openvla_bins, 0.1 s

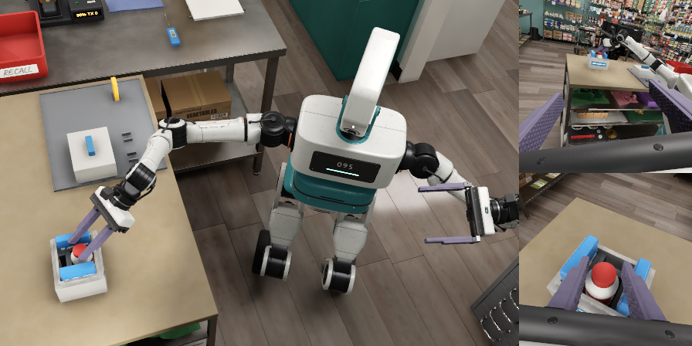R -482 199 1479, -67 73 14, -62 -66 43, 49. L 446 112 1480, -100 5 1, -4 -96 28, 128. Base. Camera 1471, 10 -61 -79

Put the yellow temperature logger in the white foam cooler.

128 114 134 128 129 130 97 128 128 128 128 128 128 255 128 128 128
